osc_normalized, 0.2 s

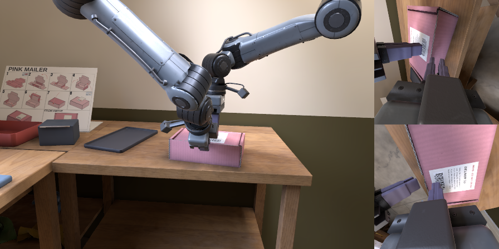R 220 21 895, 0 0 -100, 100 2 0, 0. L 157 35 874, 75 2 -66, -66 -3 -75, 12. Base. Camera -635 -127 1130, 94 26 -24, 27 -96 2

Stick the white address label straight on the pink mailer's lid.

[0.007, -0.167, 0.122, 0.027, 0.011, -0.120, 0.15, -0.020, 0.221, 0.140, -0.087, 0.104, 0.109, -0.07, 0.000, 0.000, 0.000]
